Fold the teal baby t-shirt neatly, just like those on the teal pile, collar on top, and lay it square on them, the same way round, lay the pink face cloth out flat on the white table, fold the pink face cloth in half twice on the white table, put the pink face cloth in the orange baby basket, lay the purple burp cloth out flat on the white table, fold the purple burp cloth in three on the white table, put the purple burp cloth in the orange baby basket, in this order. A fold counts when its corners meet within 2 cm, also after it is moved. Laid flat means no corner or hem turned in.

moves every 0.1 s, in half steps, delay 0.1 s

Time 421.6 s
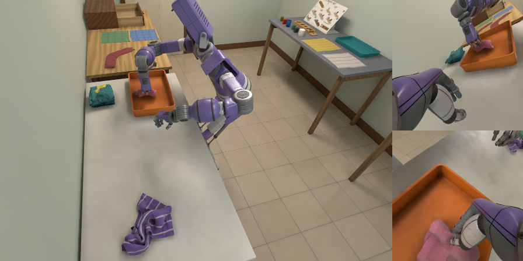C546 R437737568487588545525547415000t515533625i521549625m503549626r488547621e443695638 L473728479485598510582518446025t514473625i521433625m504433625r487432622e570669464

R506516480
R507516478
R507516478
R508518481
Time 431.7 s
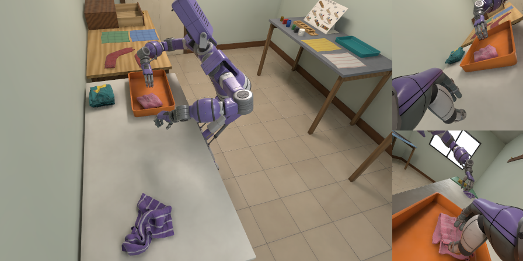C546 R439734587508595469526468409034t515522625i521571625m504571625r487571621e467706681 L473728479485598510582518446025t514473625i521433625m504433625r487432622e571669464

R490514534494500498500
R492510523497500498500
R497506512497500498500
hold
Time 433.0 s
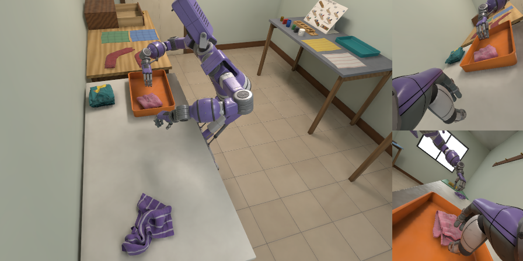C546 R437737590507590458515457411034t515522625i521571625m504571625r487571621e474706687 L473728479485598510582518446025t514473625i521433625m504433625r487432622e570669464

R500504481487522498500
R500506481488524500500
R500506478487524501500
R501506479487524501500
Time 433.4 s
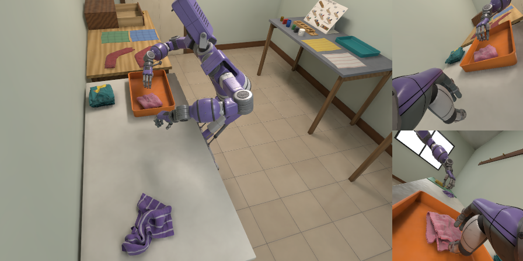C546 R437738586500586449500449414034t515522625i521571625m504571625r487571621e478707690 L473728479485598510582518446025t514473625i521433625m504433625r487432622e570669464

R499506480487524501500
R500506481487522501500
R501506479486522503500
R500506481489520502500
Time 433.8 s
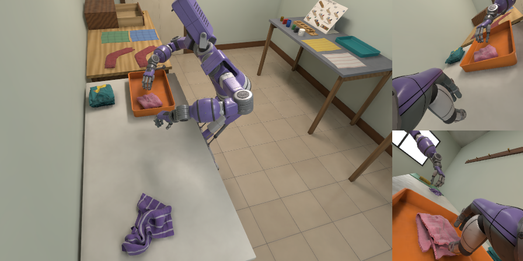C546 R437739581490581442487442420034t515522625i521571625m504571625r487571621e481708691 L473728479485598510582518446025t514473625i521433625m504433625r487432622e571669464

R501504484491518503500
R500502488493514503500
R501502491494510501500
hold
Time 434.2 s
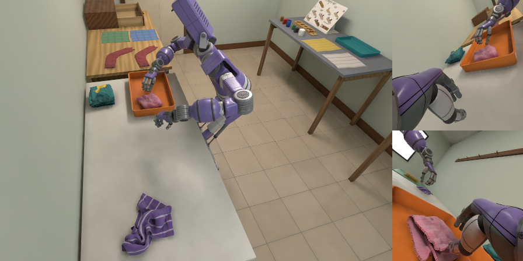C546 R436740578481577439478436426034t515522625i521571625m504571625r487571621e480707691 L473728479485598510582518446025t514473625i521433625m504433625r487432622e571669464

hold
hold
R504500498503500499500t500496500i500505500m500504500r500505500
R502500497508500498500t500494500i500507500m500507500r500507500
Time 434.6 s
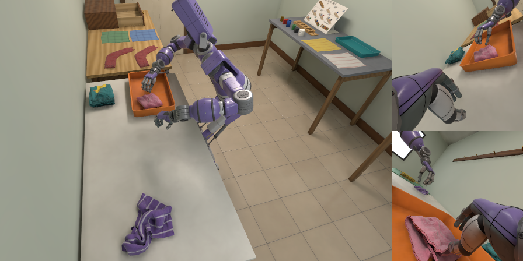C546 R436740577480576438476435428034t515522625i521571625m504571625r487571621e480706691 L473728479485598510582518446025t514473625i521433625m504433625r487432622e571669464

R503500495515500495500
R503502495519502493500
R503502495522502493500
R504502493524502492500
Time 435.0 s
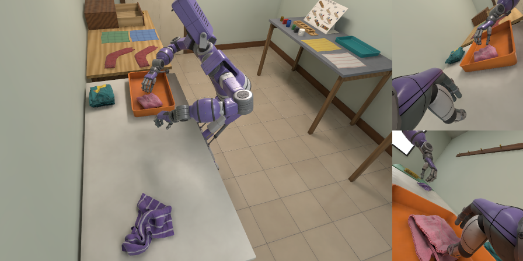C546 R437741577482582445475442422046t515517625i521577625m504578625r487578621e480710690 L473728479485598510582518446025t514473625i521433625m504433625r487432622e571669464

R504502493526500493500
R507502493526500493500
R507502493525500490500
R507502493525500490500
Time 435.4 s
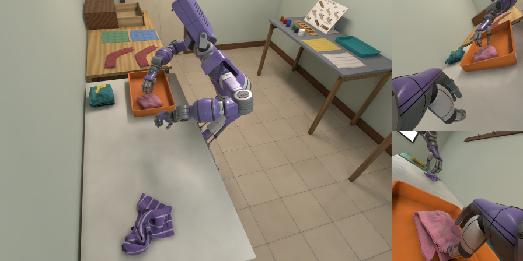C546 R438742576486591461472458414046t515516625i521578625m504578625r487578621e477713685 L473728479485598510582518446025t514473625i521433625m504433625r487432622e571669464

R505502492527500491500
R505504492527500491500
R504504493527500491500e470512459
R506504494524500492500
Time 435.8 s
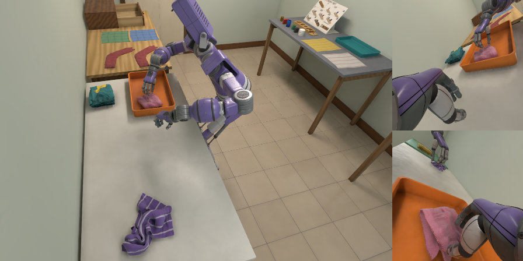C546 R440743575492597479469477408046t515516625i521578625m504578625r487578621e470714678 L473728479485598510582518446025t514473625i521433625m504433625r487432622e571669464

R504502493522500493500
R504504493520500494500
R503502495516500494500
R502502497512500496500
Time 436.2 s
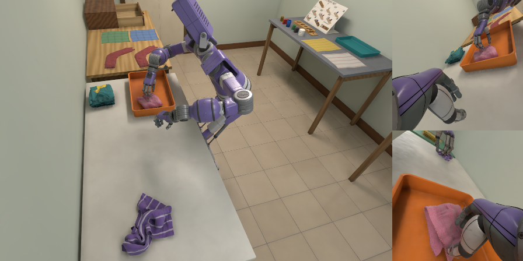C546 R441743574498600495468494405046t515516625i521578625m504578625r487578621e464716670 L473728479485598510582518446025t514473625i521433625m504433625r487432622e570669464

hold
hold
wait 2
R500502500
R501506498
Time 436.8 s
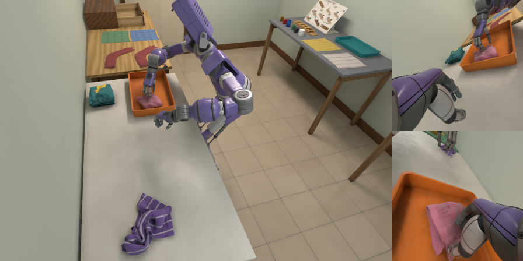C546 R442744574500600500468500405046t515516625i521578625m504578625r487578621e462715668 L473728479485598510582518446025t514473625i521433625m504433625r487432622e570669464

R501508498501500498500
R500510500
R500512500503500499500
R500512500
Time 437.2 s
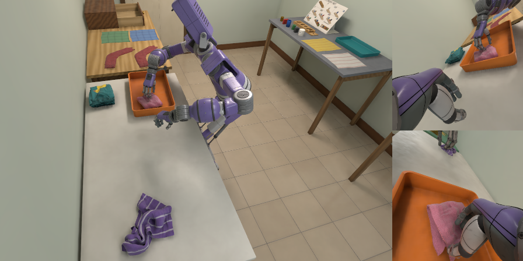C546 R442745574500600501468501405046t515516625i521578625m504578625r487578621e462716667 L473728479485598510582518446025t514473625i521433625m504433625r487432622e570669464

R500512500503500499500
R500512500504500498500
R501512498
R501512498
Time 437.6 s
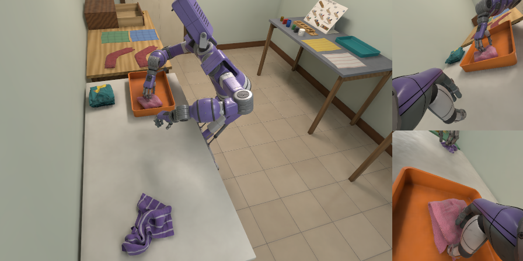C546 R442748574501600503468503405046t515516625i521578625m504578625r487578621e463717667 L473728479485598510582518446025t514473625i521433625m504433625r487432622e570669464

R500512500503500499500
R500510500
R500508500
R500500500
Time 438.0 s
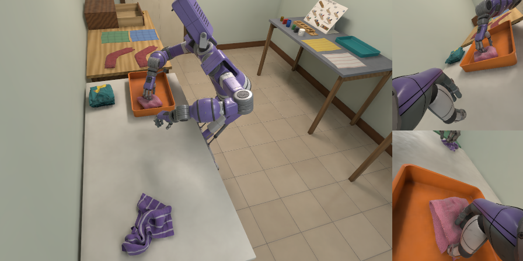C546 R442750574501600504468505405046t515516625i521578625m504578625r487578621e463717666 L474728479485598510582518446025t514473625i521433625m504433625r487432622e570669464

hold
hold
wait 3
Ri500501500
R500502500496500499500
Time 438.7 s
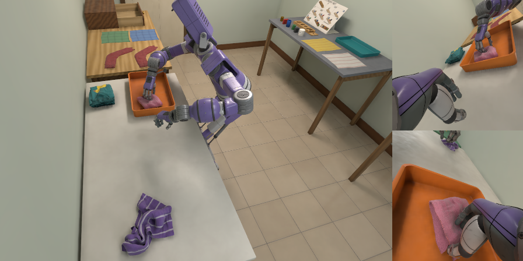C546 R442749574501600504468505405046t515516625i521577625m504578625r487578621e463717666 L473728479485598510582518446025t514473625i521433625m504433625r487432622e570669464

R501502503492500502500
R501502503488500504500
R500502500488500504500
hold
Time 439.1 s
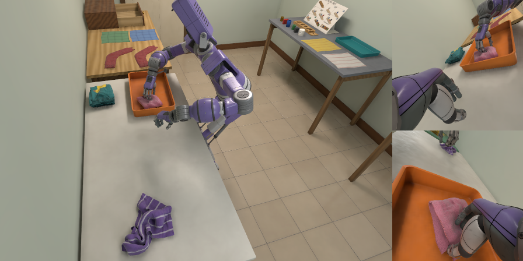C546 R442750574500600498468498405046t515516625i521578625m504578625r487578621e465718668 L474728479485598510582518446025t514473625i521433625m504433625r487432622e570669464

R500502500
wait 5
R498502499
Rm500501501
R500502500
hold
Rm499502500
Ri500500501
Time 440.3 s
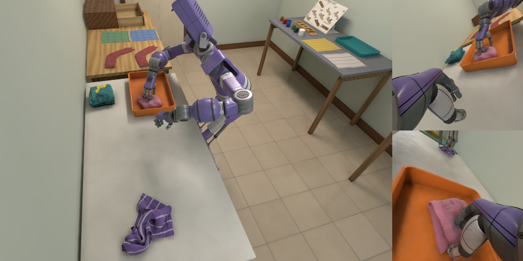C546 R442750574499600496468496405046t515516625i521578625m504578625r487578621e466718670 L474728479485598510582518446025t514473625i521433625m504433625r487432622e570669464

hold
Rm500502500
Rt500503500i500497500m500498500r500498500
Rt500506499i500493499m501495500r500495500
Ri500493499
R500504500t500505500i500493500m500495500r500495500
Ri500495500m500495500r500495500
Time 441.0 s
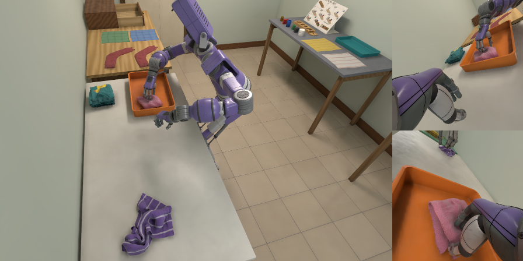C546 R442750574499600496468496405038t515521624i521573626m504575625r487574621e466718670 L473728479485598510582518446025t514473625i521433625m504433625r487432622e570669464

R500502500t500503500i500494500m500495500
Rt500504500i500492500m500494500r500495500
Rt500505500m500494500r500495500
Ri500492499m500494499r500495500
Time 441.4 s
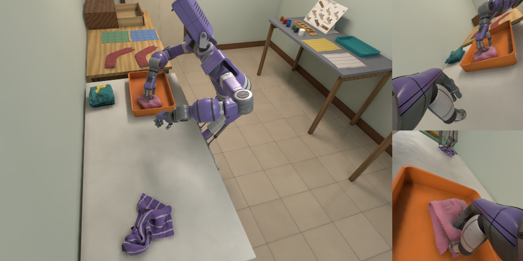C546 R442750574499600496468496405030t515524624i521568626m504570626r487570621e466718670 L474728479485598510582518446025t514473625i521433625m504433625r487432622e570669464

Rt500505500i500491499m500494499r500495500
Rt500505500i500491499m500494500r500495500
Rt500505500i500492499m500495500r500495500
R502504501t500506500i500491499m500494500r500495500
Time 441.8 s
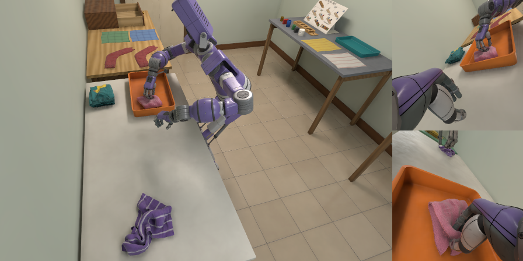C546 R442750574499600496468496405020t515528625i521562626m504565626r487564622e466718670 L473728479485598510582518446025t514473625i521433625m504433625r487432622e570669464

Rt500507499i500491499m500493499r500495500
R501502503t500507499i500497499m500493499r500495500
R501502503t499508499m500492499r500494500
Rt499503499m500492499r500494500
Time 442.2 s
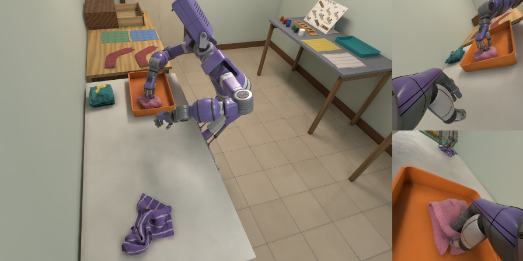C546 R442750574499600496468496405013t516531625i522559627m504561626r487558622e466718670 L473728479485598510582518446025t514473625i521433625m504433625r487432622e570669464

Rt500508498i499491498m500496498r500494500
Rt501521493i499483495m501492496r500495499
Rt503533486i498477491m501489494
Rt504535483i498476489m501488494
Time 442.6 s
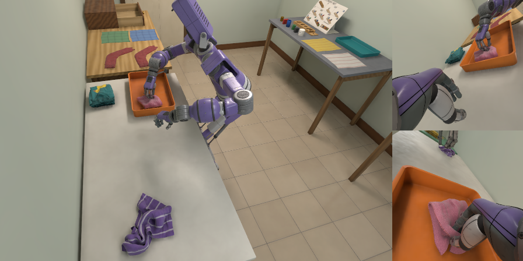C546 R442750574499600496468496405009t516534625i521557627m504558626r487552622e466718670 L474728479485598510582518446025t514473625i521433625m504433625r487432622e570669464

Rt503534483r501497500
hold
hold
Rt504534484
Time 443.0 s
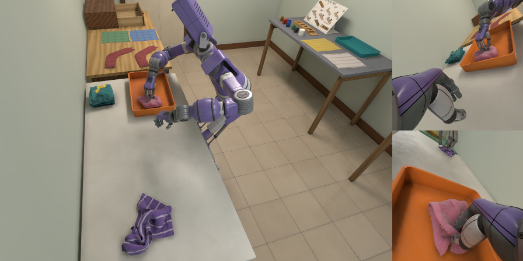C546 R442750574499600496468496405006t516536624i522556626m504557626r487551623e466718670 L474728479485598510582518446025t514473625i521433625m504433625r487432622e570669464

Ri498476490m501488495
Rr500497499
hold
Rt504535483i499475489m501488494
R500502500r501497499
R499500494
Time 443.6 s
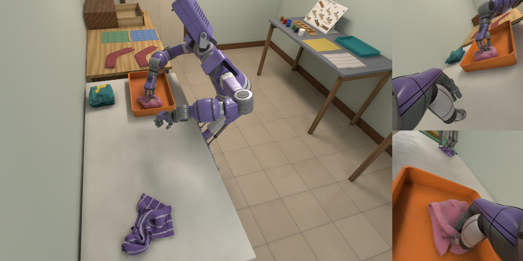C546 R442750574499600496468496405005t515536625i520556627m504556626r487550623e466718670 L474728479485598510582518446025t514473625i521433625m504433625r487432622e570669464

R498498484
R494498472
R492498461
R491498451
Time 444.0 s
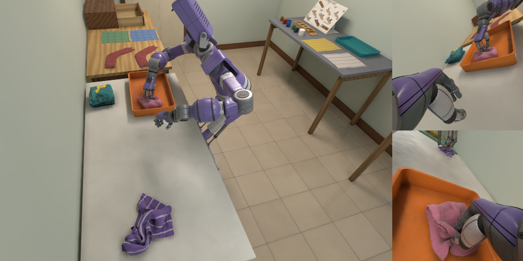C546 R441749570499600496468496405005t516535625i521555627m505556626r487549623e464719667 L474728480485598510582518446025t514473625i521433625m504433625r487432622e570669464

R490498446
R490498446
R490496446
R491498449
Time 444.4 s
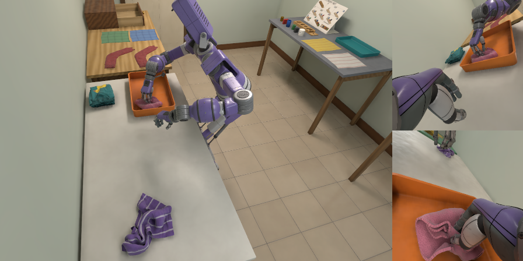C546 R439749559499600496468496405005t516535625i521555627m505556626r487549623e460721656 L473728479485598510582518446025t514473625i521433625m504433625r487432622e570669464

R491498449
R491498451
R491496451
R492496454
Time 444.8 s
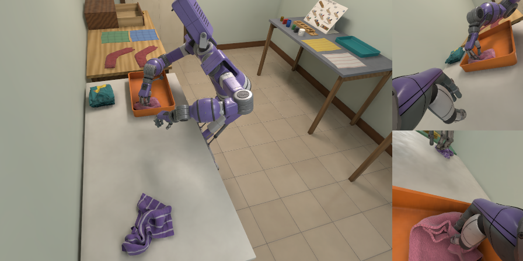C546 R437748549499600496468496405005t516535625i521555627m505556626r487549623e457722645 L473728479485598510582518446025t514473625i521433625m504433625r487432622e570669464

R492496454
R492496454t504536483
R491498456
R491498456
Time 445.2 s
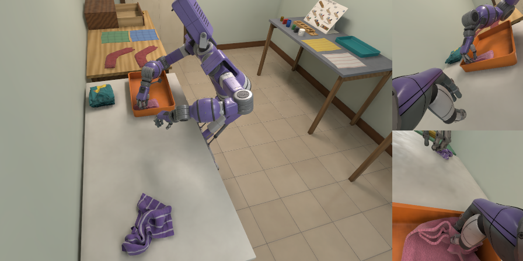C546 R435748539499600497468497405005t516535625i521555627m505556626r487549623e455722635 L473728480485598510582518446025t514473625i521433625m504433625r487432622e570669464

R491498456
R492496454m500489495
R492498457
R494496458
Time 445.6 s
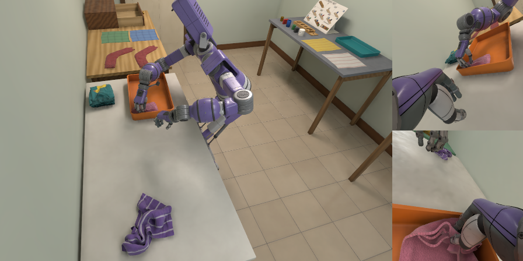C546 R433747530499600496468496405005t516535625i521555627m505556626r487549623e454720626 L473728479485598510582518446025t514473625i521433625m504433625r487432622e570669464

R493496460
R492496461
R492498461
R493498462
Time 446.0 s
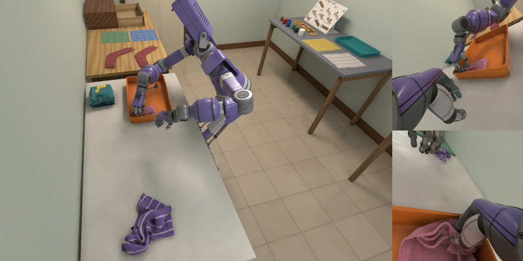C546 R432746522499600496468496405005t515535625i521555627m504555626r487549623e454718618 L473728479485598510582518446025t514473625i521433625m504433625r487432622e570669464

R495496463
R494496465
R493498467
R493496467
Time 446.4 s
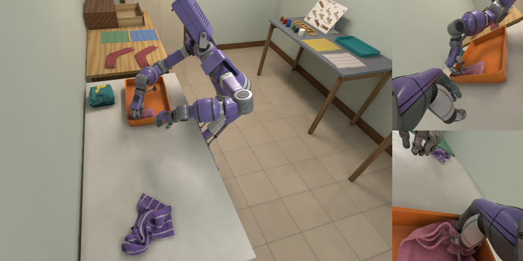C546 R431746515499600496468496405005t515535625i521555627m504555626r487549623e455716611 L473728479485598510582518446025t514473625i521433625m504433625r487432622e570669464

R494496465
R493498467e501480469
R495498468e496472473
R495496471e495472475
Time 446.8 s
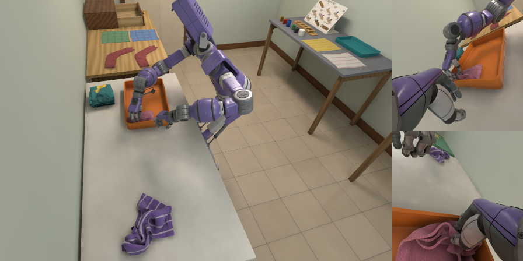C546 R429745508499600497468497405005t515535625i521555627m504555626r487549623e455713604 L473728479485598510582518446025t514473625i521433625m504433625r487432622e570669464

R495496471e497476475
R495496471e500478474
R495496471e501476472
R495496471500500500500e504476472
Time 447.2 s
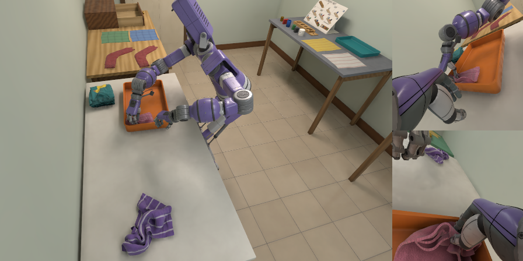C546 R428745502499600497468497405005t515535625i521555627m504555626r487549623e455708599 L473728480485598510582518446025t514473625i521433625m504433625r487432622e570669464

R496496473e503476473
R496496473e505478474
R495496475e506478476
R495496475e507478474
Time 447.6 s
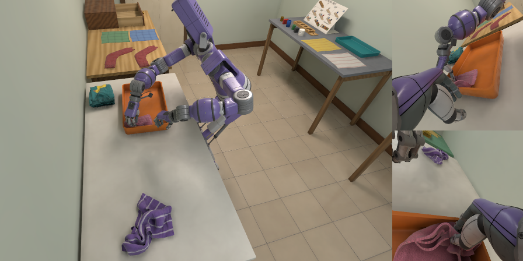C546 R427744497500600497468497405005t515535625i521555627m504555626r487549623e455703593 L473728480485598510582518446025t514473625i521433625m504433625r487432622e570669464

R496496476e509478475
R496496476e510480473
R498496477e511482476
R497496479e512482474
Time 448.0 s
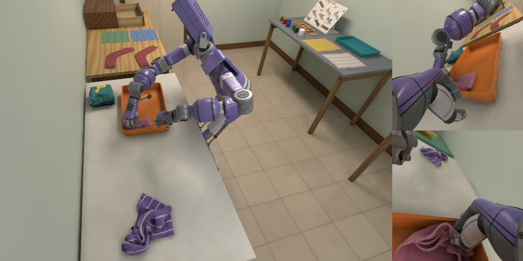C546 R426744492499600497468497405005t515535625i521555627m504555626r487549623e457698588 L473728479485598510582518446025t514473625i521433625m504433625r487432622e570669464

R497496479e512480474
R496498481e515480474
R498498482e515482477
R498496482e516484475
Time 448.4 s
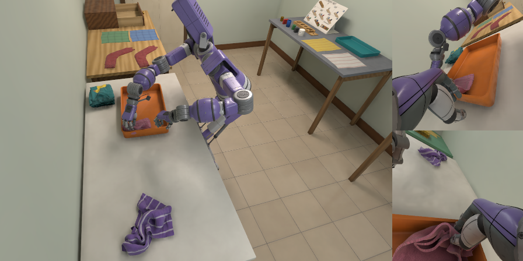C546 R425743489499600497468497405005t515535625i521555627m504555626r487549623e460694582 L473728480485598510582518446025t514473625i521433625m504433625r487432622e570669464

R496496483e517484473
R498496484e519484474
R500496486e520482477
R503498488e511480483
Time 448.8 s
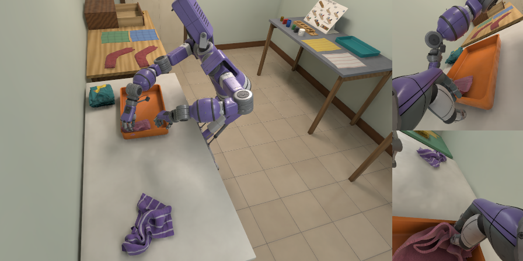C546 R425742485500600497468497405005t515535625i521555627m504555626r487549623e464691577 L473728479485598510582518446025t514473625i521433625m504433625r487432622e570669464

R500498493e505478492
Re502484497
hold
hold
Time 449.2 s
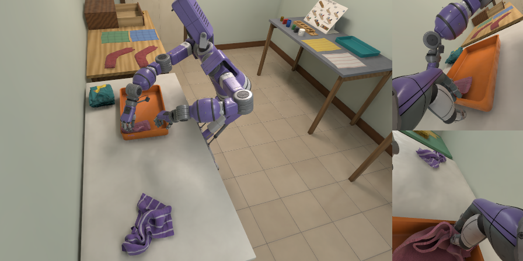C546 R425742484499600497468497405005t515535625i521555627m504555626r487549623e465687575 L473728479485598510582518446025t514473625i521433625m504433625r487432622e570669464

hold
hold
R501500506
R502498511
R503498514500502500500
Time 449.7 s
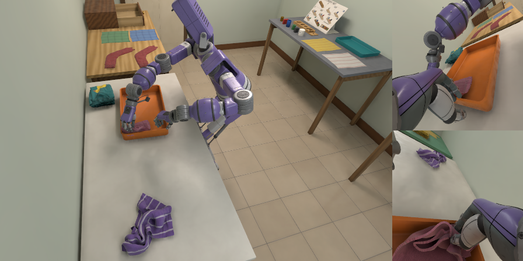C546 R425742485499600497468497405005t515535625i521555627m504555626r487549623e464687576 L474728479485598510582518446025t514473625i521433625m504433625r487432622e570669464

R502496516
R502496516
R501498517
R502498518
